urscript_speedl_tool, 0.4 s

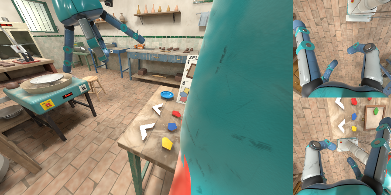R -97 50 250, 27 96 9, 28 1 -96, 41, tips 0 -27 114, 95 0 110, 0 27 113, -92 0 112. L -346 50 -185, 0 100 -1, 96 1 27, 36, tips 0 25 111, 95 0 110, 0 -25 111, -96 0 108. Base. Head -60 33. Camera 1191, 0 55 84, 100 0 0

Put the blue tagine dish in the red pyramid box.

speedl(in_tool([0.000, 0.000, 0.000, 0.00, 0.00, 0.00]), a=5) # right
rq_move(0) # right
set_thumb([0.000, -0.093, 0.010]) # right
set_index([-0.043, 0.000, 0.024]) # right
set_middle([0.000, 0.092, 0.009]) # right
set_ring([0.044, 0.000, 0.022]) # right
speedl(in_tool([0.000, 0.000, 0.000, 0.00, 0.00, 0.00]), a=5) # left
rq_move(183) # left
set_thumb([0.000, 0.000, 0.000]) # left
set_index([0.000, 0.000, 0.000]) # left
set_middle([0.000, 0.000, 0.000]) # left
set_ring([0.000, 0.000, 0.000]) # left
set_base([0.000, 0.000, 0.000])
set_head([0.00, 0.00])
